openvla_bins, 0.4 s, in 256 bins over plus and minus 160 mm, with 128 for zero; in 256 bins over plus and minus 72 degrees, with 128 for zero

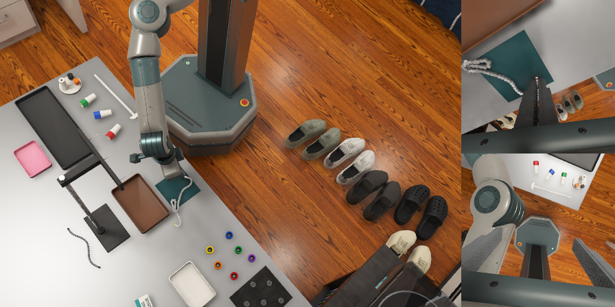R -260 -485 1014, -9 44 89, -79 -58 21, 128. L -167 64 1326, 15 35 92, -33 -86 38, 4. Camera 1258, 9 -44 -89

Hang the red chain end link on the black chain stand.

77 89 142 128 128 128 255 128 106 56 119 95 150 1
